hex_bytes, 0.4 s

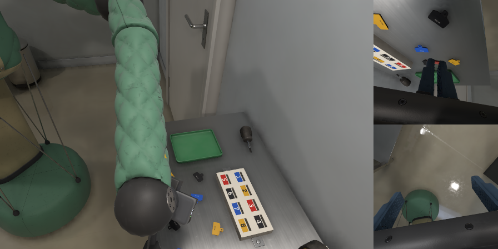R -322 362 64, 0 100 0, -51 0 -86, 110. L 7 524 298, 24 81 53, -91 0 42, 7. Camera 1450, 4 70 71, 100 -5 0

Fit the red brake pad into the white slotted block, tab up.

7FD7FF7FD8008008000006916E286258FADF32BFFE
